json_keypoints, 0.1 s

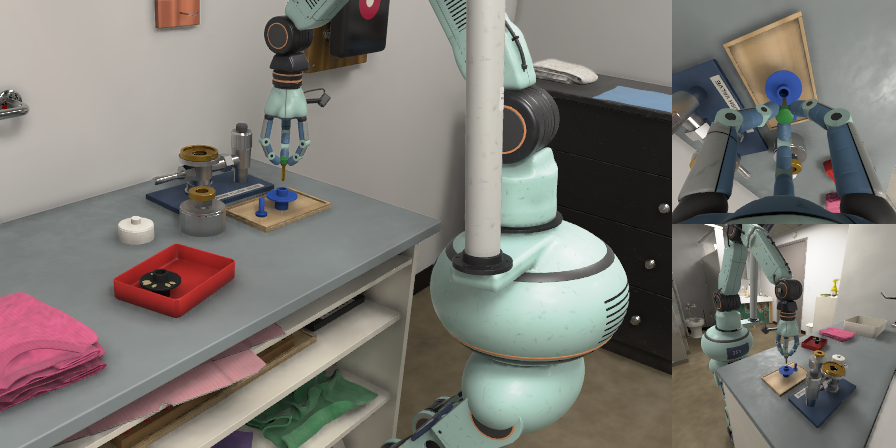R 447 39 122, -1 1 -100, -63 77 1, 16, tips 0 -15 146, 15 8 146, -14 8 146. Base. Camera -522 1158 607, 55 -74 -39, -79 -61 7
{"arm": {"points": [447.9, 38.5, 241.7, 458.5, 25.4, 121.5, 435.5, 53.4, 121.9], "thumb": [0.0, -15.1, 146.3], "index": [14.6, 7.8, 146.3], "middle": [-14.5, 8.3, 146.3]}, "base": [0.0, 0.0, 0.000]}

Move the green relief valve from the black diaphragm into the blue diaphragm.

{"arm": {"points": [449.3, 38.9, 227.7, 455.3, 31.3, 107.6, 441.5, 48.1, 107.8], "thumb": [0.0, -6.6, 142.2], "index": [2.9, 1.9, 140.3], "middle": [-3.3, 2.0, 140.2]}, "base": [-0.1, 0.0, 0.000]}
